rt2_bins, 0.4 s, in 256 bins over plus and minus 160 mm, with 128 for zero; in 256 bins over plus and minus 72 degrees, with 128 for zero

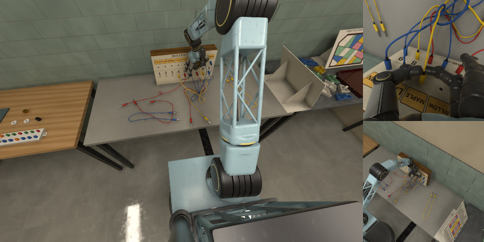R 849 -66 158, 19 -28 -94, -14 94 -31, 0, tips 0 -14 155, 30 97 175, 0 9 159, -30 101 174. Base. Camera 4 193 781, 52 -8 -85, -14 -99 0

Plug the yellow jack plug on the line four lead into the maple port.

0 122 127 127 128 128 128 255 128 129 129 128 126 129 128 126 128 128 125 129 129 128 128
